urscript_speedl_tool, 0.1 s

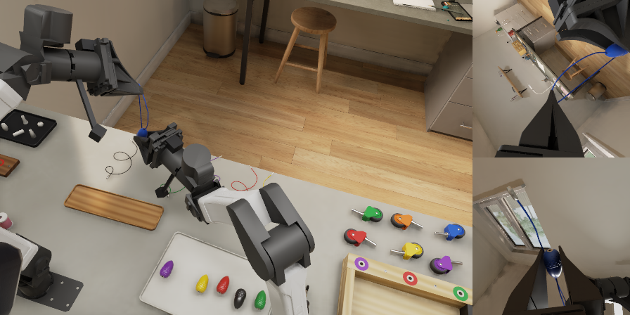R -182 666 609, -72 -20 66, -66 -11 -75, 24. L -168 515 601, 70 45 56, -68 65 33, 0. Camera 870, 5 76 64, 100 -7 0

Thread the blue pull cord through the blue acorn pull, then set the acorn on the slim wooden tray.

speedl(in_tool([-0.024, 0.013, 0.006, 0.01, 0.17, 0.12]), a=5) # right
rq_move(190) # right
speedl(in_tool([0.001, 0.005, 0.002, 0.08, -0.09, 0.72]), a=5) # left
rq_move(253) # left
